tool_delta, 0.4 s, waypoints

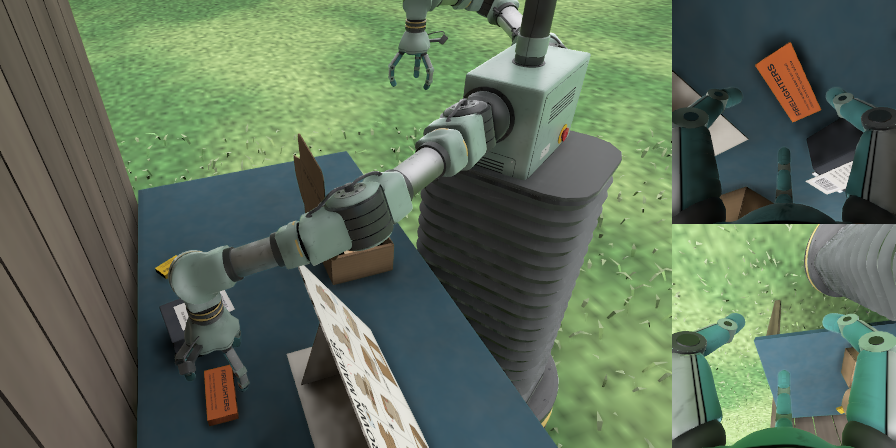R 216 564 1458, 0 100 0, -35 0 -94, 97, tips 0 -56 146, 49 28 146, -49 28 146. L -241 770 573, 1 100 1, -96 1 -27, 104, tips 0 60 147, 52 -30 147, -52 -30 147. Base. Camera 853, -2 61 79, 100 3 0

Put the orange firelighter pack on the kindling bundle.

R500500500500500500501t500500500i500500500m500500500 L507503507499500502501t500500500i500499500m500500500 B500500500
